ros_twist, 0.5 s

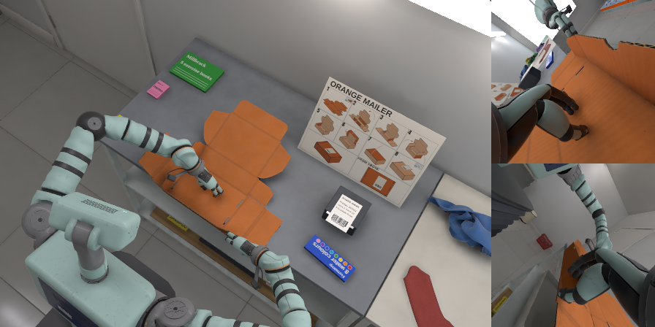R 417 -186 862, 18 48 -86, 0 87 49, 30, tips 12 18 104, 18 61 105, 4 60 105. L 531 -2 835, 6 0 -100, -7 100 -1, 30, tips 12 -17 104, 18 -60 105, 3 -60 105. Base. Camera 16 -489 2300, 40 27 -87, 57 -82 1

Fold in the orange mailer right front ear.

right_twist: {linear: {x: 0.001, y: 0.000, z: -0.001}, angular: {x: 0.00, y: 0.00, z: 0.00}}
right_gripper: {position: 0.031}
right_thumb: {thumb_x: 0.000, thumb_y: 0.000, thumb_z: 0.000}
right_index: {index_x: 0.000, index_y: 0.000, index_z: 0.000}
right_middle: {middle_x: 0.000, middle_y: 0.000, middle_z: 0.000}
left_twist: {linear: {x: 0.002, y: -0.005, z: 0.018}, angular: {x: -0.02, y: -0.01, z: 0.00}}
left_gripper: {position: 0.032}
left_thumb: {thumb_x: 0.000, thumb_y: -0.008, thumb_z: 0.000}
left_index: {index_x: 0.000, index_y: 0.000, index_z: 0.000}
left_middle: {middle_x: 0.000, middle_y: 0.000, middle_z: 0.000}
cmd_vel: {linear: {x: 0.000, y: 0.000}, angular: {z: 0.000}}
